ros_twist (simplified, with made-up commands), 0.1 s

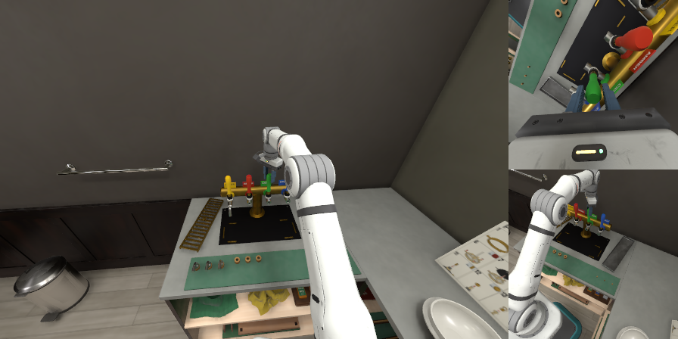R 711 179 321, 0 0 -100, 61 80 0, 34. Base. Camera 13 162 806, 84 11 -53, 13 -99 0

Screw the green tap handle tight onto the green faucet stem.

twist: {linear: {x: -0.003, y: 0.000, z: 0.000}, angular: {x: 0.00, y: 0.00, z: 1.95}}
gripper: {position: 0.034}
cmd_vel: {linear: {x: 0.000, y: 0.000}, angular: {z: 0.00}}
